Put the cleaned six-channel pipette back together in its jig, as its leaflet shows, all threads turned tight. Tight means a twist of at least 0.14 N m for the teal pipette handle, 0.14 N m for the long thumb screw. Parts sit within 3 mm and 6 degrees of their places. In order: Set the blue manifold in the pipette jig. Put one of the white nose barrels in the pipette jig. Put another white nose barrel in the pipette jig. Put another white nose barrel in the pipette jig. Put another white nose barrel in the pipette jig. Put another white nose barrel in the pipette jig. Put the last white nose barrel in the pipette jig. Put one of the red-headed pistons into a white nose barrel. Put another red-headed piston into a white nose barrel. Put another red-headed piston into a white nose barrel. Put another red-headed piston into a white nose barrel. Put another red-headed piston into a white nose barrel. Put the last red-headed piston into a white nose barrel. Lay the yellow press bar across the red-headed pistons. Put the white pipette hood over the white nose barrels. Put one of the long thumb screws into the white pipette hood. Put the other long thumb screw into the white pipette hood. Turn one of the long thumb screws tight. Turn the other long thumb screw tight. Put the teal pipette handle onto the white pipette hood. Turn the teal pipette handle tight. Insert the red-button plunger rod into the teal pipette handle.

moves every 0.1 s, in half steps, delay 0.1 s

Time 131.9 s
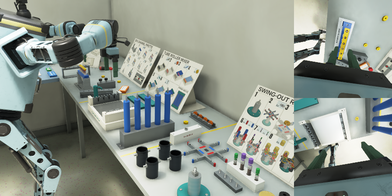C522 R456606588500600500546500411110e429564518 L390631730499600500589501547030e324586766

B519481502
B525476502
B529472502
B532468502
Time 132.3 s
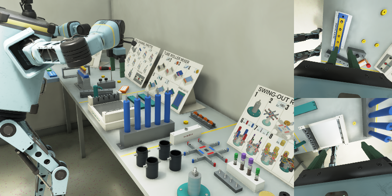C522 R469606585500600500547500412110e443564514 L402631727499600500588501547030e336586762

B534466503
B534466503
B534467502
B532468502
